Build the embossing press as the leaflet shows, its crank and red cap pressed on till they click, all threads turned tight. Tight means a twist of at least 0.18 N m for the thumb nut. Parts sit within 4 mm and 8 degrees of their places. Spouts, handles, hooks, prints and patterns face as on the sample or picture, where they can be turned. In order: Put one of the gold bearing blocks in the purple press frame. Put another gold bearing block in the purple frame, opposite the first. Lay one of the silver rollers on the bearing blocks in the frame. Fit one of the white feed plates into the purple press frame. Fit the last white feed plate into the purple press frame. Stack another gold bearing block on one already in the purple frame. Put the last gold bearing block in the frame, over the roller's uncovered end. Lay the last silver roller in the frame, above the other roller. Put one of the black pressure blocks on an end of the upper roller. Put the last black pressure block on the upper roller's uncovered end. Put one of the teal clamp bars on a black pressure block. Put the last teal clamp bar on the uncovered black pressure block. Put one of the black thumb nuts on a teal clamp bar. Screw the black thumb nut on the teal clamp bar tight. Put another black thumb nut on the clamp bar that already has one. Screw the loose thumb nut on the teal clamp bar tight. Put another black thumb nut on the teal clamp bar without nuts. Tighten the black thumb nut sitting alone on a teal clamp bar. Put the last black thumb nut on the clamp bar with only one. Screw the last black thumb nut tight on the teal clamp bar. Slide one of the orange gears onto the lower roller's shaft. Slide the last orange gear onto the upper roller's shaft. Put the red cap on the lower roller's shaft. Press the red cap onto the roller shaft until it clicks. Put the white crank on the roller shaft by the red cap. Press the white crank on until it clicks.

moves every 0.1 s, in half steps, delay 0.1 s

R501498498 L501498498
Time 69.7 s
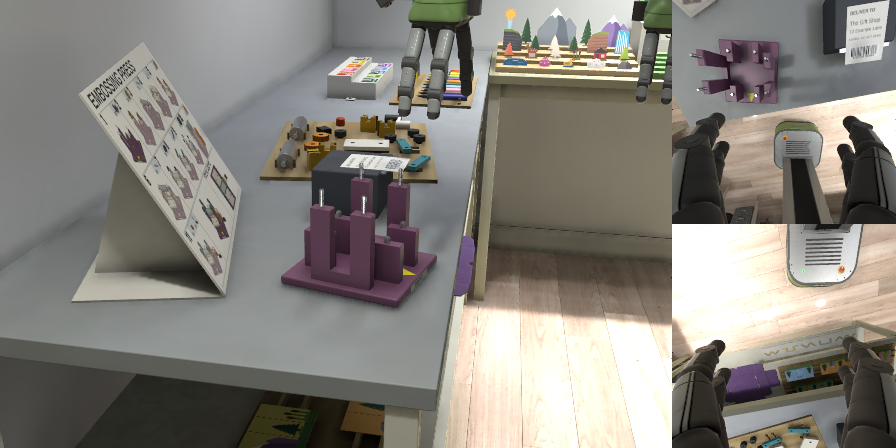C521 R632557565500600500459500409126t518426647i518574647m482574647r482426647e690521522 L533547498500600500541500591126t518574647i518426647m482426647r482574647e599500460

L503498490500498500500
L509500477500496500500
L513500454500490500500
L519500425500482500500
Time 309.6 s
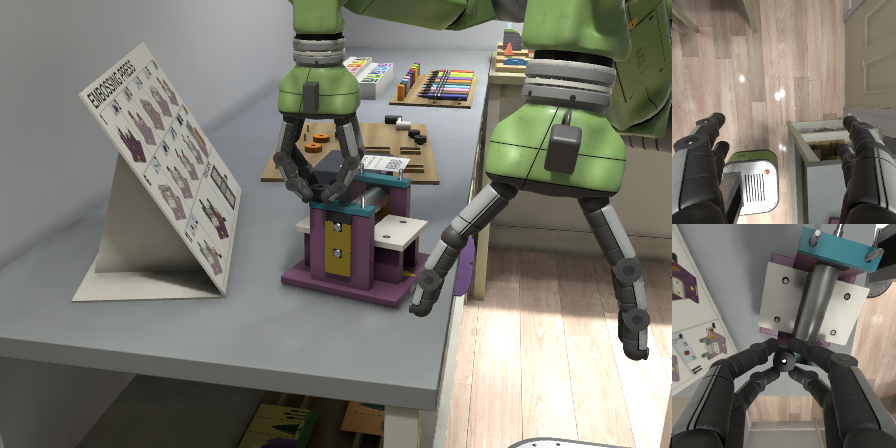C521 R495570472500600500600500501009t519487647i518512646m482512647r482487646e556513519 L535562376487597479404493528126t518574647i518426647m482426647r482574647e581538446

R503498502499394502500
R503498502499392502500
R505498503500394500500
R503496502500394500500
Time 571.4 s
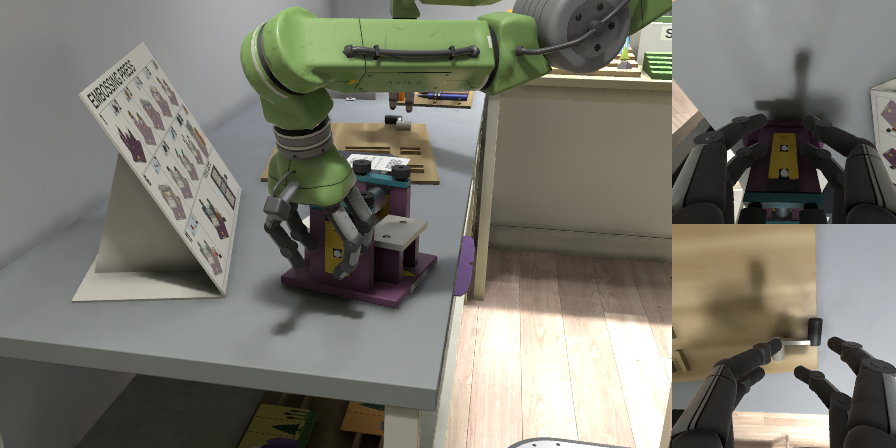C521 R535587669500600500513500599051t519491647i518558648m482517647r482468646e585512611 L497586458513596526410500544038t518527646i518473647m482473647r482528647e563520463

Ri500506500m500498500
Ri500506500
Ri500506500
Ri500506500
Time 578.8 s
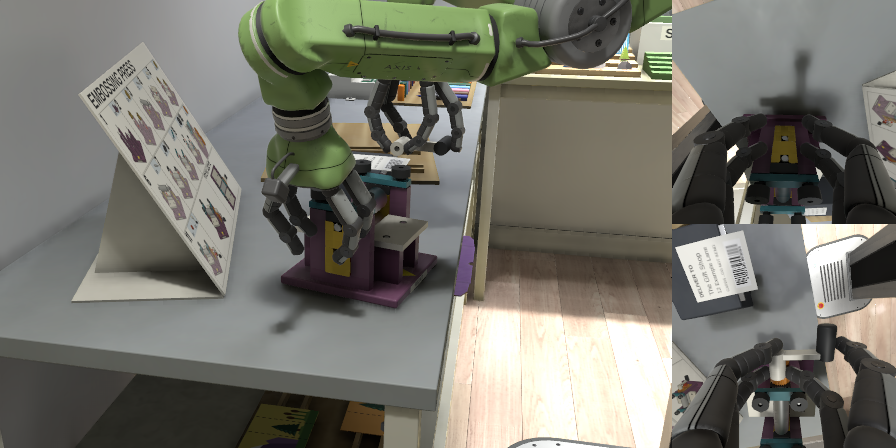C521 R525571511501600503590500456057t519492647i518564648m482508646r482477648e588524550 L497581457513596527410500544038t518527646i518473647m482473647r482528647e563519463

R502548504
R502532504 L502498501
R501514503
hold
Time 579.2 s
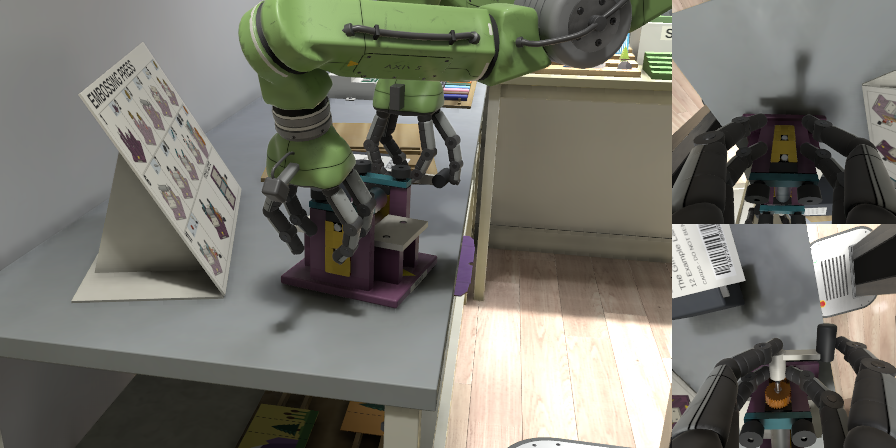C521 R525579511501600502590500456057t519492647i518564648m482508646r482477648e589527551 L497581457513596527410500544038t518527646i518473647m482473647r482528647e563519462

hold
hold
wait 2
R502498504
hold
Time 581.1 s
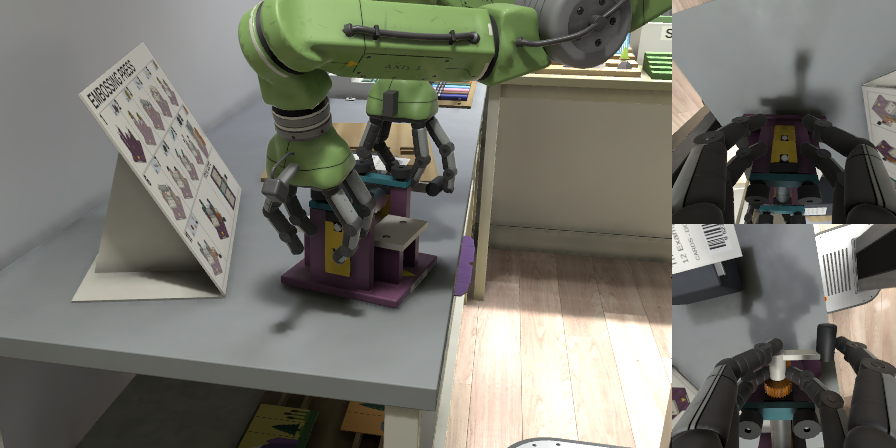C521 R523579507500600502590500456057t519492647i518564648m482508646r482477648e587526548 L497581457513596527410500544038t518527646i518473647m482473647r482528647e563519462

Ri500499502m500506499r500489500
Ri500497503m500507499
Ri500502501m500506499r500489500
Ri500506499m500508501r500496500
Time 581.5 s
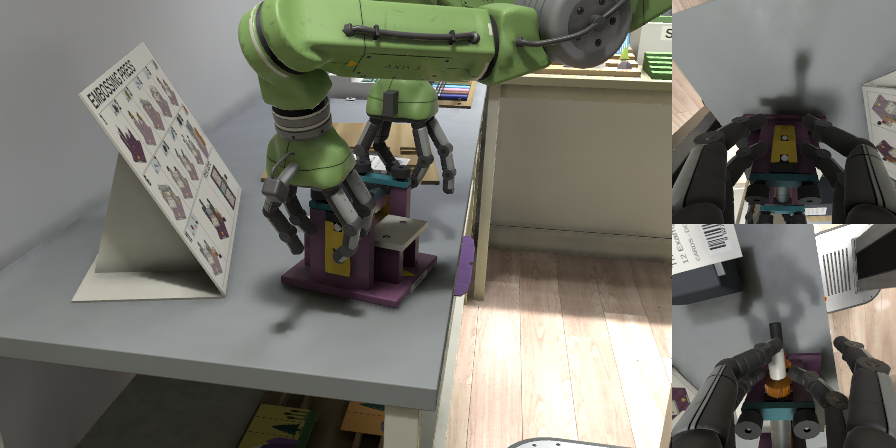C521 R523579507500600502590500456057t519492647i518564650m482514645r482466648e587526548 L497581457513596527410500544038t518527646i518473647m482473647r482528647e563519462

Rm500506501r500499500
Rm500504501r500502500
Ri500502499
hold
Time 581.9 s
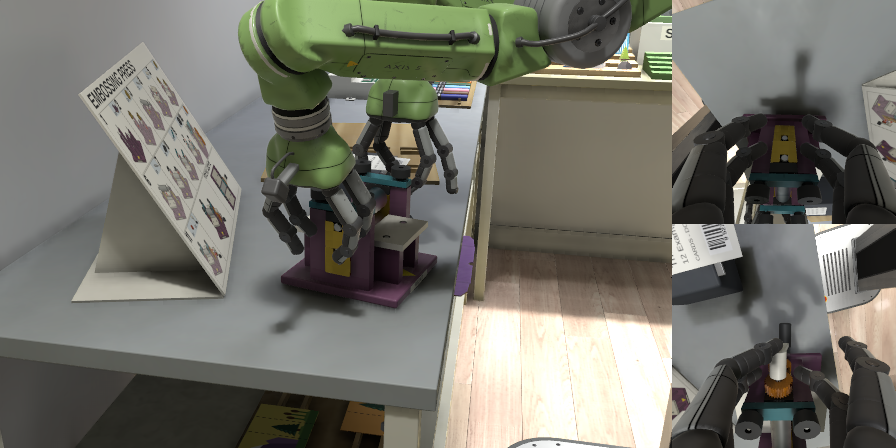C521 R523579507500600502590500456063t519492647i518571648m482519646r482466648e587526548 L497581457513596527410500544038t518527646i518473647m482473647r482528647e563519462

hold
hold
hold
hold
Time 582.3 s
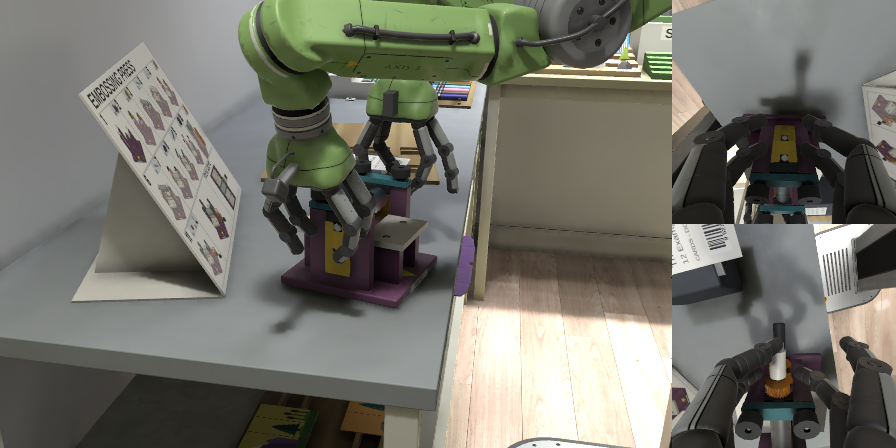C521 R523579507500600502590500456063t519492647i518571648m482519646r482466648e587526548 L497581457513596527410500544038t518527646i518473647m482473647r482528647e563519462

hold
hold
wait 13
L506498506
R502498501 L507498511
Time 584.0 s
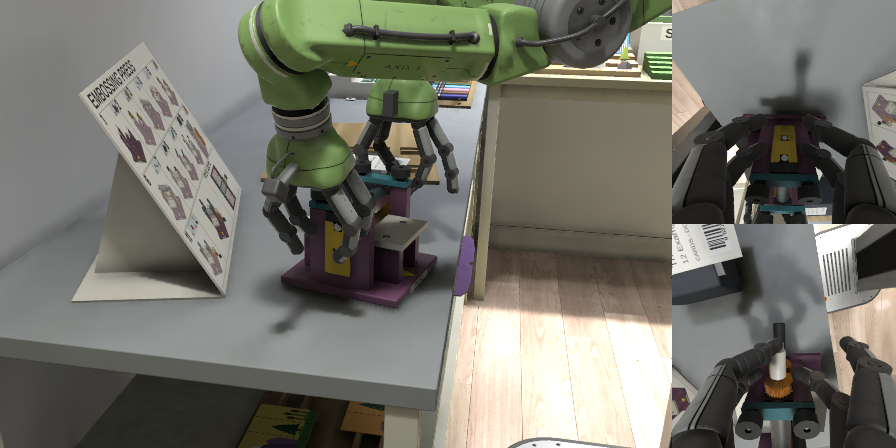C521 R522579507500600502590500456063t519492647i518571648m482519646r482466648e587526548 L497581458513596527410500544038t518527646i518473647m482473647r482528647e563519463

R499498497 L508498514
R498498492 L510498515
R497500489 L508500514
R497498489t499501500 L505500510
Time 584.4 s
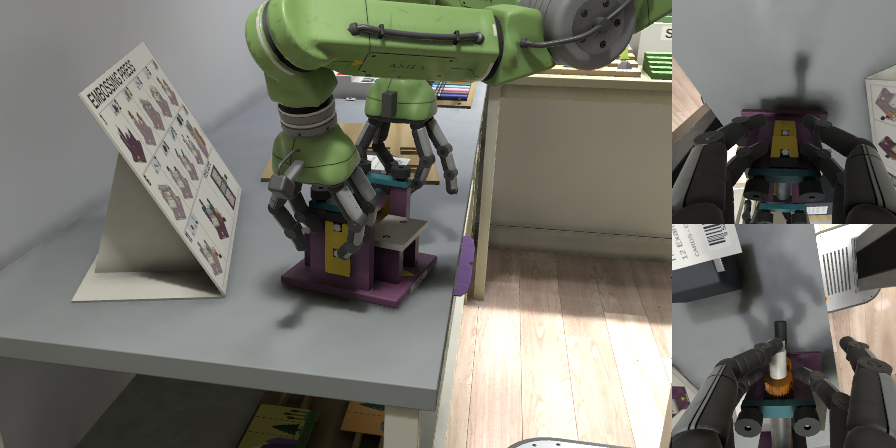C521 R522579505500600502590501456063t519492647i518571648m482519646r482466648e585525547 L498581461513596526410500544038t518527646i518473647m482473647r482528647e565520464

R497498489t499501499 L505498508
R496498488t498501499 L505498508
R497498486t497500500 L506498509
R497498486t495499500 L507500511
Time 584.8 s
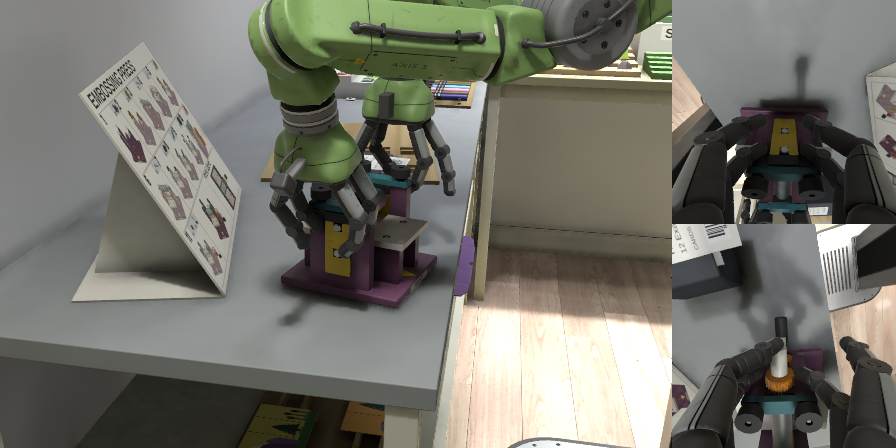C521 R521580504501600503590501456062t520493646i518571648m482519646r482466648e584525546 L498581461512596525410500544038t518527646i518473647m482473647r482528647e566520464

Rt494498501
Rt492497502
R498496487497498501500
hold
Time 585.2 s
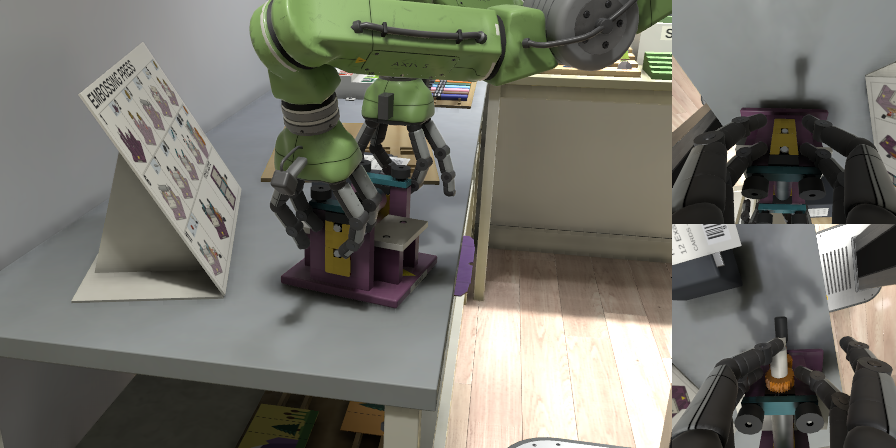C521 R521579505501600503589501455063t518492647i518571648m482519646r482466648e584525546 L498581461512596525410500544038t518527646i518473647m482473647r482527646e566520464

Rt495498501
L506500509
R499498490 L505500508
R503498495 L502500501
R506498501 L500500496
R506498506t498499500 L497498489
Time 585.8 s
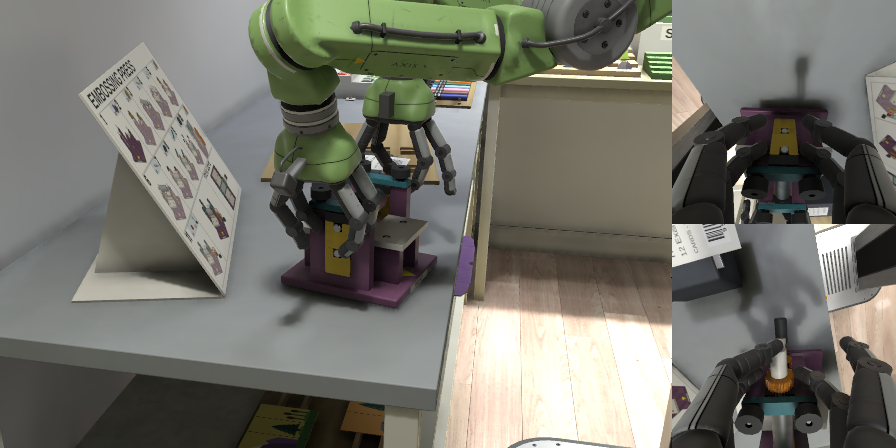C521 R522579505501600502590500456064t515491647i518571648m482519646r482466648e585525547 L498581461513596526410500544038t518527646i518473647m482473647r482527646e565520464

R505500508 L495498485
R505500508 L494498487
L496500491
L500498496
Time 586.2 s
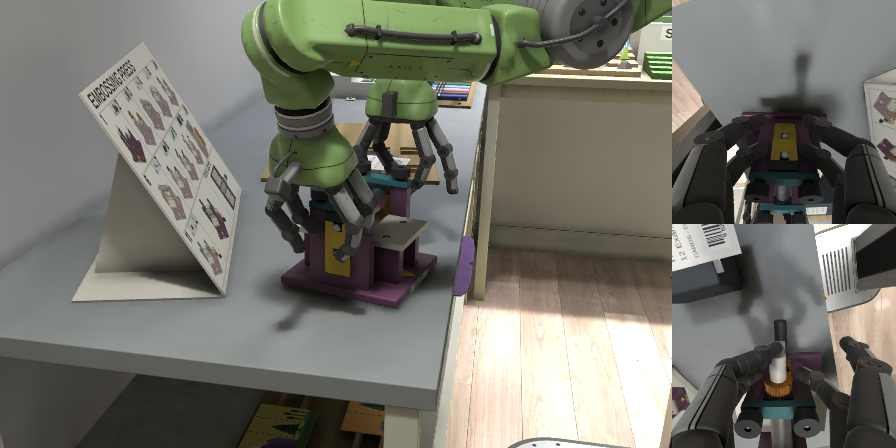C521 R522579506501600502590500456064t515491647i518571648m482519646r482466648e586526548 L497581458513595527410500544038t518527646i518473647m482473647r482527646e563519463

Ri500501499r500500499
hold
L502498501
hold
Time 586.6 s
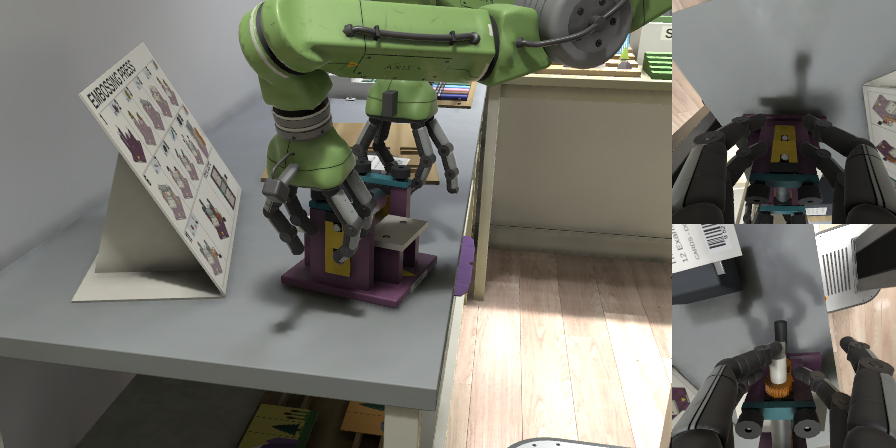C521 R522579507501600502590500456065t515491647i518572647m482519646r482466647e586526548 L497581458513596527410500544038t518527646i518473647m482473647r482527646e563519462

Rm500498501r500505500
hold
hold
Rm500497501r500505500
Rr500505500
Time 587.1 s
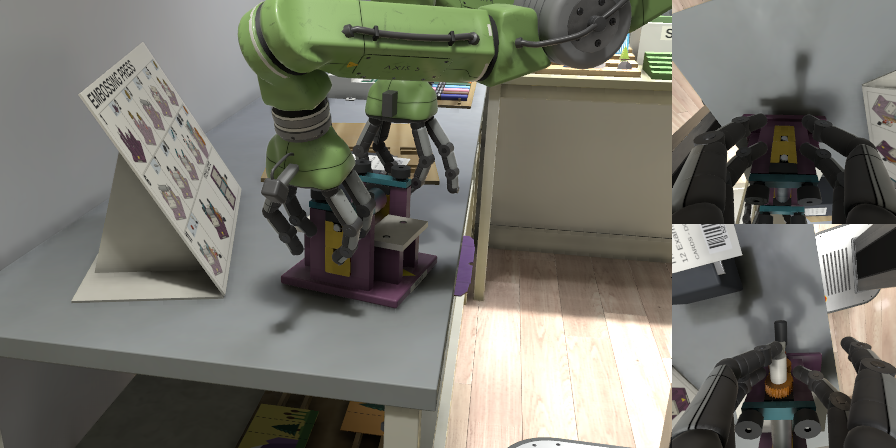C521 R522579507501600502590500456065t515491647i518572647m482518647r482471647e586526548 L497581457513596527410500544038t518527646i518473647m482473647r482527646e563519463

hold
Rm500496500r500504500
hold
Rm500496499
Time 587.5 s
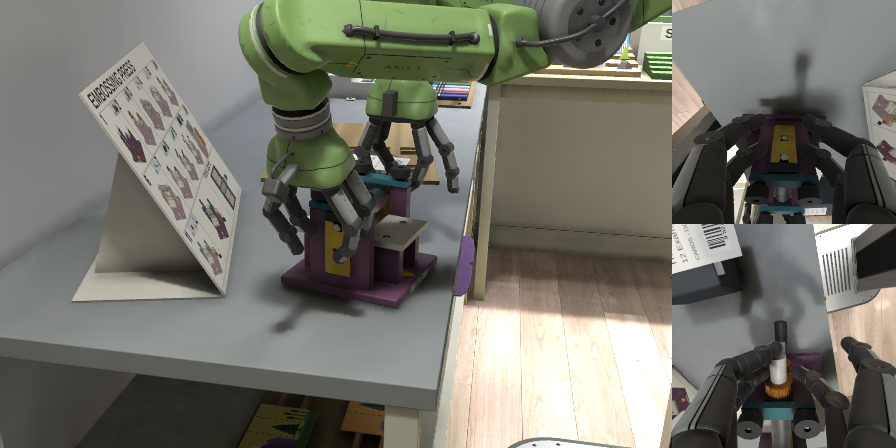C521 R522579507501600502590500456065t515491647i518572647m482514648r482476647e586526548 L497581458513596527410500544038t518527646i518473647m482473647r482527646e563519463

Rm500495499r500503499
Rr500504499
Rm500496499
Rm500496499r500504499
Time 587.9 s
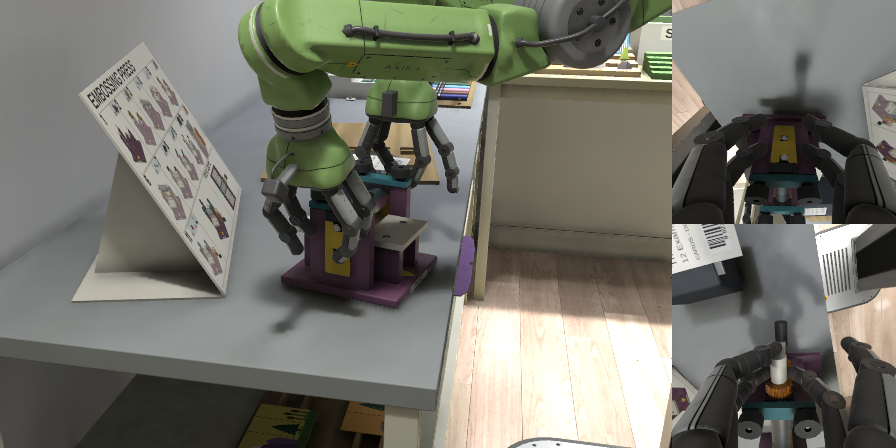C521 R522579507501600502590500456065t515491647i518572647m482510647r482476647e586526548 L497581458513596527410500544038t518527646i518473647m482473647r482527646e563519463

Rm500495499r500505499
R503498502m500495498
R504498505m500494498
R505498508m500495498
R506500509
R506500509
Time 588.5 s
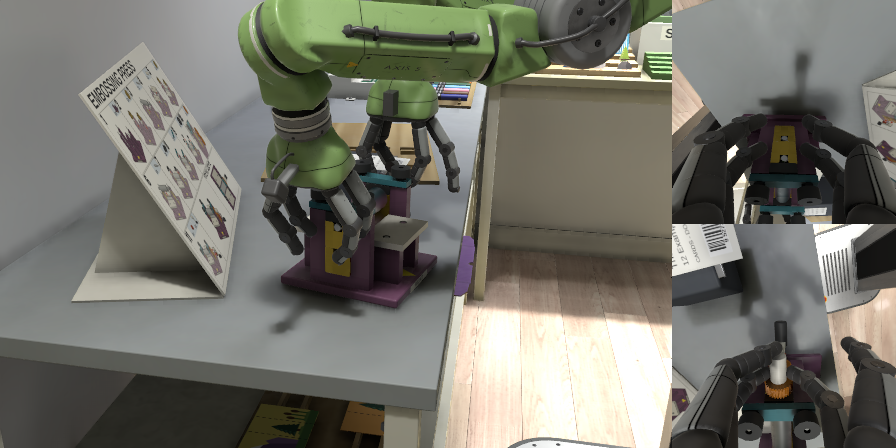C521 R523579507501600502590500456065t515491647i518572647m482509647r482476647e587526548 L497581457513596527410500544038t518527646i518473647m482473647r482527646e563519463

R505498508
hold
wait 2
Rm500503500r500496500
hold
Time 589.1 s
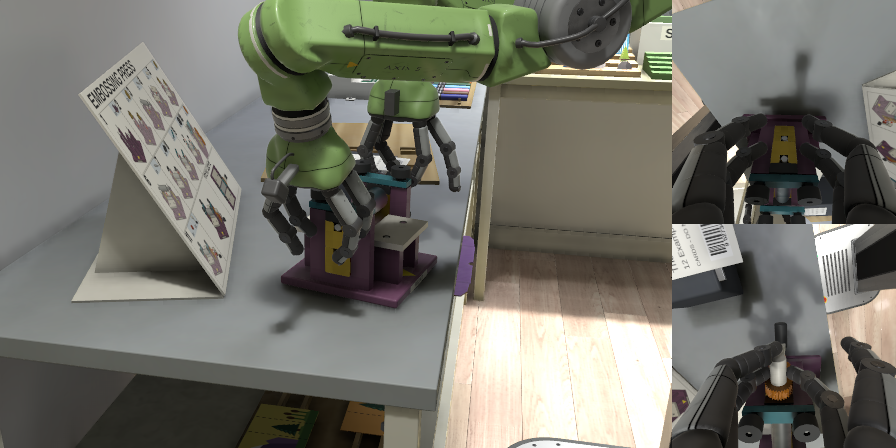C521 R523579508501600502590500456065t515491647i518572647m482510647r482475647e587526549 L497581457513596527410500544038t518527646i518473647m482473647r482527646e563519463

hold
Rm500503500r500496500
Rr500496500
Rm500503500
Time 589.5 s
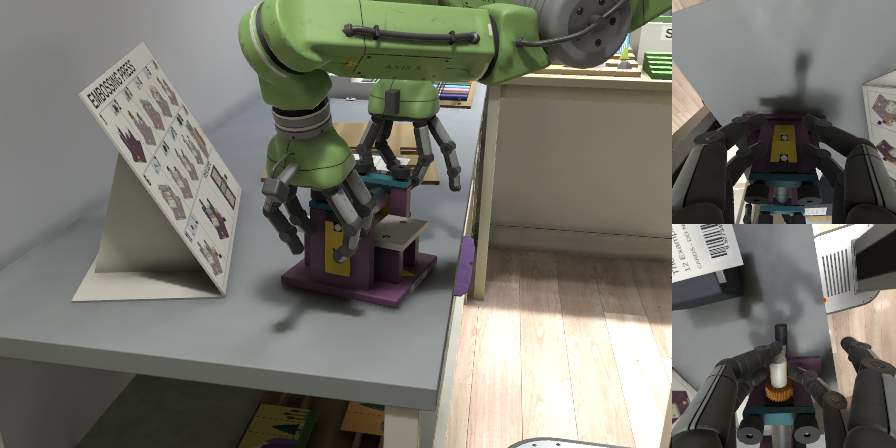C521 R523579508501600502590500456065t515491647i518572647m482513647r482471647e587526549 L497581458513596527410500544038t518527646i518473647m482473647r482527646e563519463

hold
Rm500503500
hold
hold
R503492502t504480500i500457500m500513500r500502500 L502490501t500506500i500494500m500494500r500506500
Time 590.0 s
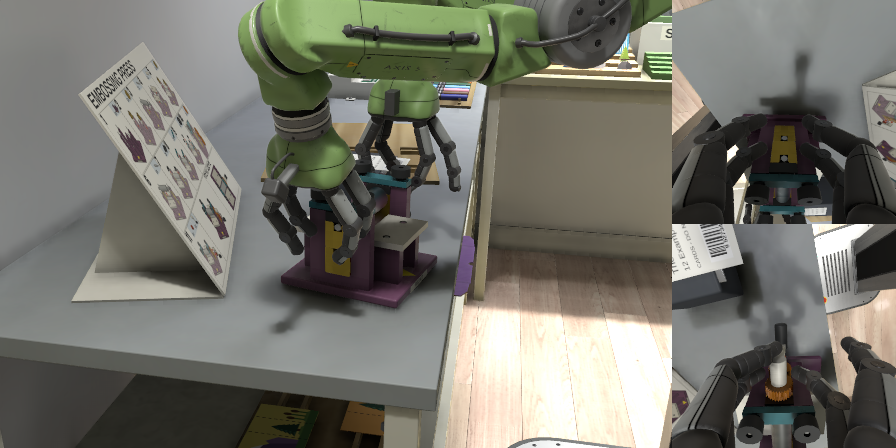C521 R523579508501600502590500456064t515490647i518571647m482517647r482469647e587526549 L497581458513596527410500544038t518527646i518473647m482472647r482527646e563519463

R503482502t504475500i500462500m500518500r500496500 L502480501t500511500i500489500m500489500r500511500
R502468504t503475499i500474498m500520499r500493499 L501464498m500490500r500510500
R505456508i500496498 L500450496
R510444515 L496440488
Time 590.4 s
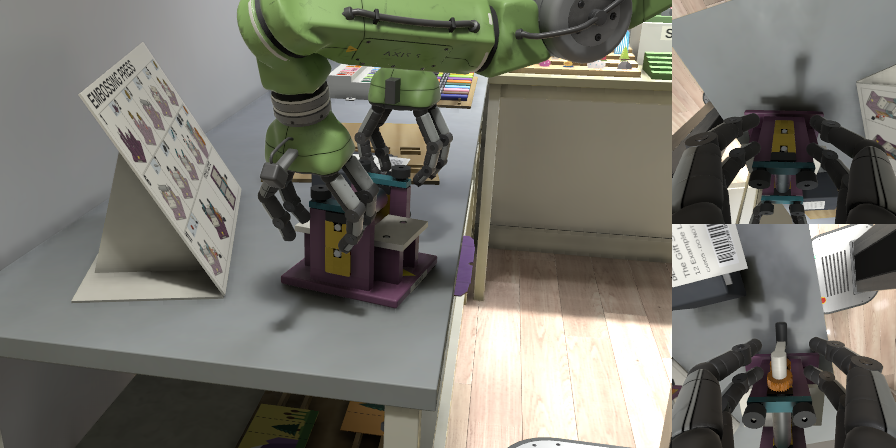C521 R523573509500600502590500456057t519464647i518537647m482536647r482464646e587525549 L496574457513596526410500544058t518537646i518463647m482463647r482537647e563516462

R514440523r500498500 L492434479
R516440528 L489434475
R515444530 L489436475
R512458523 L491452480500500500500
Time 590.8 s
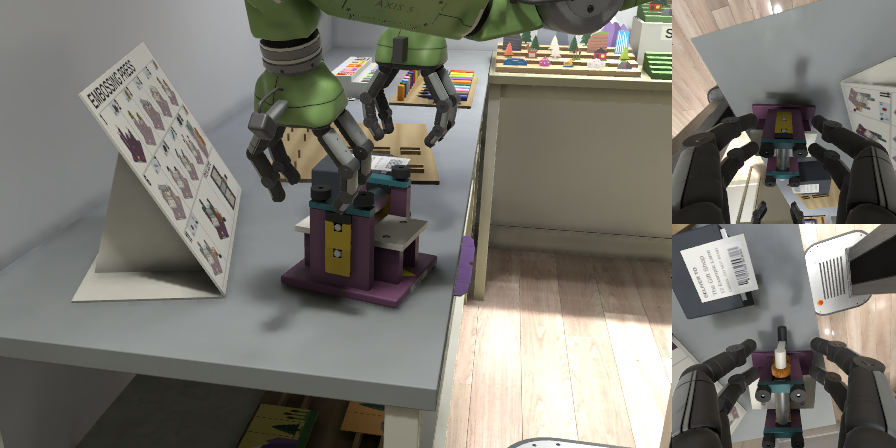C521 R526560514500600501590501456060t519462646i518538647m482538646r482462646e589521552 L494560451513596527410500543059t518538646i518462647m482462647r482538646e559508459

R510472515e506474506 L496468488e490486494
R506486509 L500486496
hold
hold
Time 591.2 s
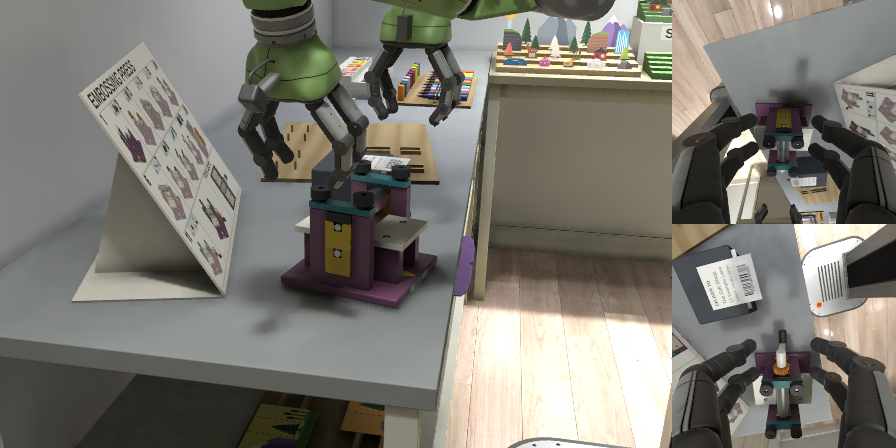C521 R527557516500600502590500456060t519462646i518538647m482538646r482462646e590517553 L493557450513596527410500543059t518538646i518462647m482462647r482538646e558506458

R502498501
hold
hold
hold
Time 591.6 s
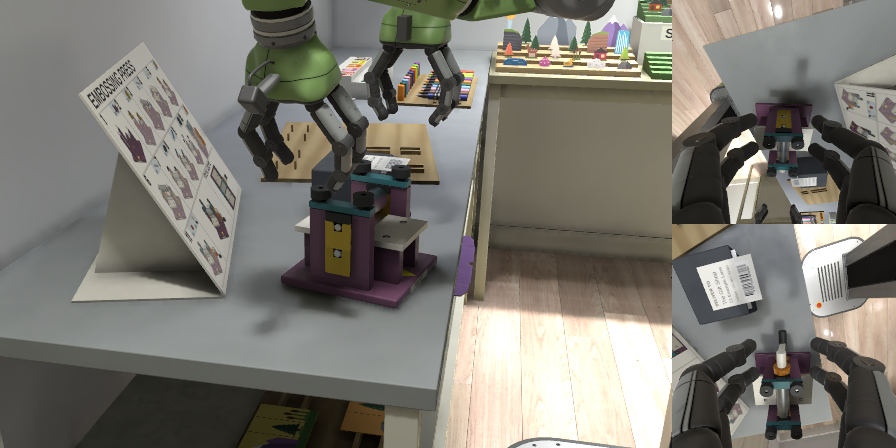C521 R527557516501600502590500456060t519462646i518538647m482538646r482462646e590517552 L493557450513596527410500543059t518538646i518462647m482462647r482538646e558506458

hold
hold
hold
hold
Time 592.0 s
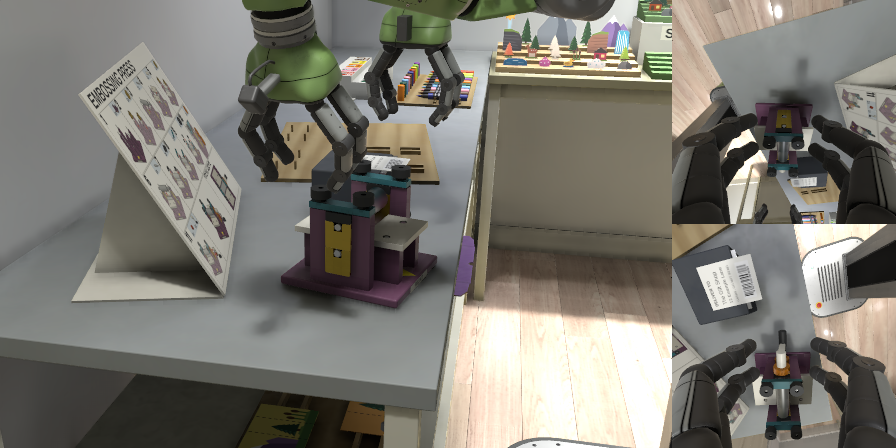C521 R527557516501600502590500456060t519462646i518538647m482538646r482462646e590517552 L493557450513596527410500543059t518538646i518462647m482462647r482538646e558506458

done
